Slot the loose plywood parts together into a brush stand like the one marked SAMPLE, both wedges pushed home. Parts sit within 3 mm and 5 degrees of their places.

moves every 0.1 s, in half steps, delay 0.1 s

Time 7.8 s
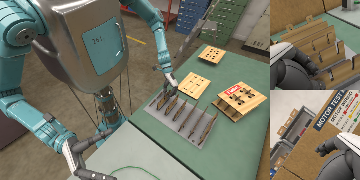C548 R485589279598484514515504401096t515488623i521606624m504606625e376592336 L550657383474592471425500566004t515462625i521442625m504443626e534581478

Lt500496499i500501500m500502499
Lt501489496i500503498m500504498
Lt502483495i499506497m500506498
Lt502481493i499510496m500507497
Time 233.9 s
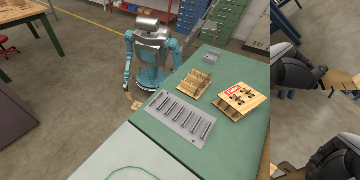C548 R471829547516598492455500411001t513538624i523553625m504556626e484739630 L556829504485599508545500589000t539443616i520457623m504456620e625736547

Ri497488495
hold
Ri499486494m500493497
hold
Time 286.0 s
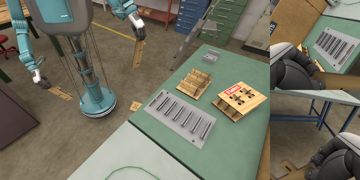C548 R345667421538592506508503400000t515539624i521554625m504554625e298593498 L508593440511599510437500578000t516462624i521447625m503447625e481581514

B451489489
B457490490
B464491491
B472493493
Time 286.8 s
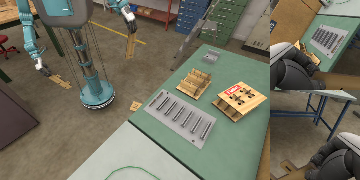C548 R334667451538592504503503400000t515539624i521554625m504554625e289593534 L497593463511599509441500581000t516462624i521447625m503448625e473581541

B492506498
B485510497
B479514496
B473517494
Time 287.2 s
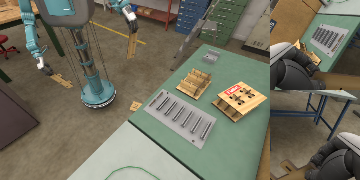C548 R336668455538592504503504400000t515539624i521554625m504554625e291593538 L500594466512599509441499581000t516462624i521447625m503448625e475581544

B468521493
B463524492
B458528491
B454531489
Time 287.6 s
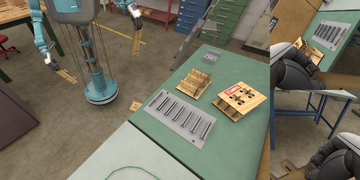C548 R344668471538592503500504400000t515539624i521554625m504554625e300593553 L508594477512599509443499582000t516462624i521447625m503448625e485581555

B451533489
B448535488
B446537488
B444538487
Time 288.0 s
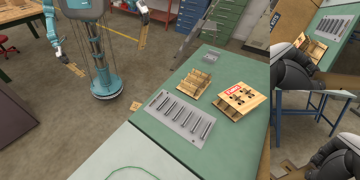C548 R357667494538592502497503400000t515539624i521554625m504554625e316593576 L521593494512599508446499584000t516462624i521447625m503448625e500581572

B442539487
B441540487
B441540487
B441540486
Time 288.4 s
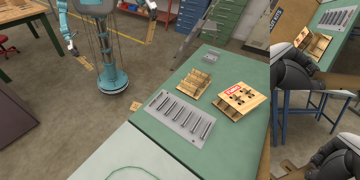C548 R373667519538592500493503400000t515539624i521554625m504554625e335593603 L537593514512599508449500586000t516462624i521447625m503448625e519581591

B443539486
Lt500480492m502509495 B445537487
B447536488
B449534489
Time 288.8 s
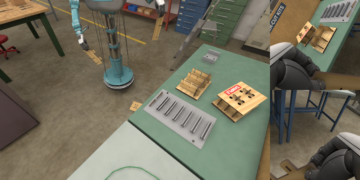C548 R390667544538592499489503401000t515539624i521554625m504554625e355593629 L553594531513599507453499588000t516462624i521447625m504448625e538581610

B453532490
B457529490
B461526491
B466522492
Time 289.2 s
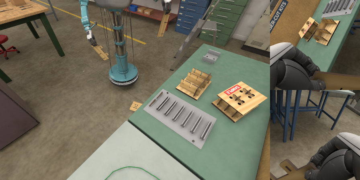C548 R404667563538592498486503401000t515539624i521554625m504554625e373593650 L567594545513599507456500590000t516462624i521447625m505448625e555581625

B471519494
B477515495
B483512496
B489508497
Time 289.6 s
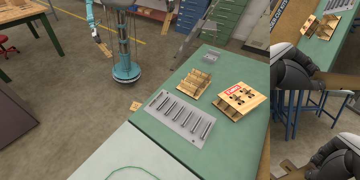C548 R412667573538592497484503401000t515539624i521554625m504554625e384593663 L574593553513599507457500590000t516462624i521447625m505448625e565581634

B494504499
B499504500
B503512499
B505523498
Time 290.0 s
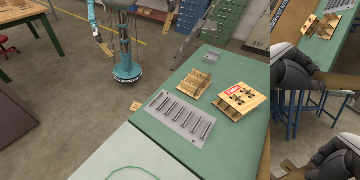C548 R415667576538592497483503401000t515539624i521554625m504554625e387593666 L577593555513599506458500591000t516462624i521447625m505448625e568581636

B507535497
B508545497
B510553496
B511558495
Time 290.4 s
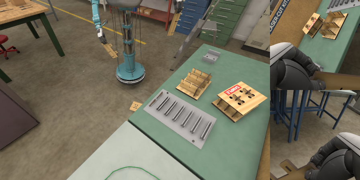C548 R429667569538592496483503402000t515539624i521554625m504554625e400593661 L591593547513599506459500591000t516462624i521447625m505448625e581581629

B512561495
B513563495
B513563495
B512561495
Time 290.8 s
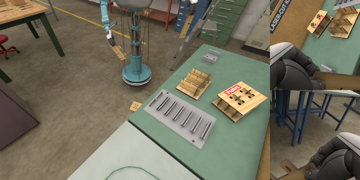C548 R453667558538592496481503402000t515539624i521554625m504554625e425593650 L615593533513599506460499592000t516462624i521447625m505448625e606581617

B511557495
B510551496
B509543497
B507534498
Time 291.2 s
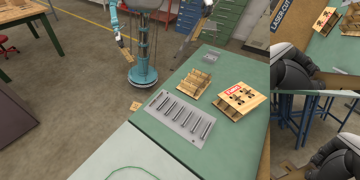C548 R473667549538592495480503402000t515539624i521554625m504554625e448593641 L634594522513599506461499592000t516462624i521447625m505448625e628581604

B505523498
B502512499
hold
hold
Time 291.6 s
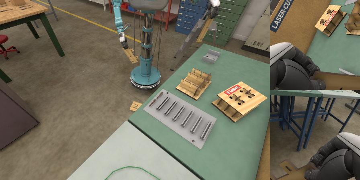C548 R483667544538593495479504402000t516539624i521554625m504554625e458593636 L644594516513599506462499592000t516462624i521447625m505448625e638581598

hold
hold
hold
hold
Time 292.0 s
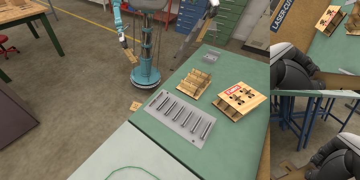C548 R482667545538592495479503402000t516539624i521554625m504554625e458593636 L643594517513599506462499592000t516462624i521447625m505448625e638581599

Lt501480492i499511495
hold
hold
hold
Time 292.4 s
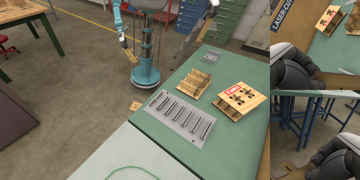C548 R482667545538592495479503402000t515539624i521554625m504554625e458593636 L643593517513599506462500592000t516463624i522447625m505448625e638581599

R501504498500504500500 L489502499500502500500
R505510496500506500500 L477502498501506502500
R507514494499508502500 L457506495499512502500
R508514492499510502500 L438508492499518502500
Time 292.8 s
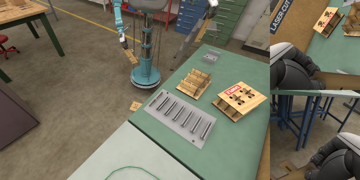C548 R483669544538592494477503403000t516539624i521554625m504554625e460593636 L640594517513599506464499593000t516462624i522447625m505448625e638581598

R508514492499512502500 L419512491499524504500
R508516492499512502500 L407514492500526506500
R506516492499512502500 L402516492498528507500
R508516492499510502500 L402516490498528507500
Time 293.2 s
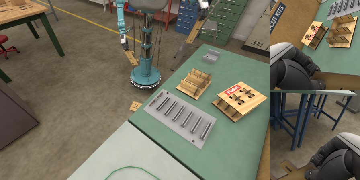C548 R484672542535593490469502405000t516539624i521554625m504554625e467595635 L622597515511599503481499598000t516462624i522447625m505448625e634583597

R507514494499510502500 L402516490498528507500
R507512494499508502500 L402514490500528506500
L404516491500526506500
L407520492497526505500
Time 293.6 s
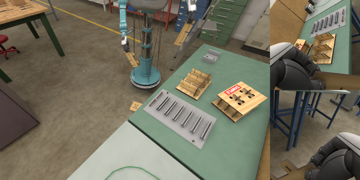C548 R486675541533593487463501407000t516539624i521554625m504554625e474595633 L601600512507600500501500600000t516462624i522447625m505448625e628586594

L412528495497524505500
L417538498500522506500
L424548502499518504500
L431556504499516504500
